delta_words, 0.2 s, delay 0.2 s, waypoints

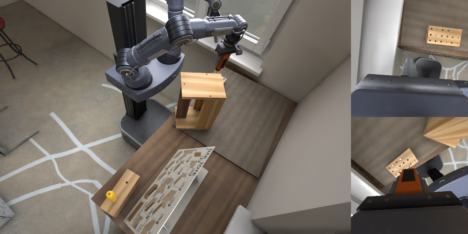R 318 708 822, -4 100 3, -91 -3 -41, 42. L 336 757 1082, 29 94 -19, -54 0 -84, 0. Base. Camera 970, 8 84 53, 100 -9 0

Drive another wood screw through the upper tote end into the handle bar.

R right 47 down 34 away 8 tipnear 2 cw 2 tipright 2 close 10 L up 1 tipaway 0 B500501500
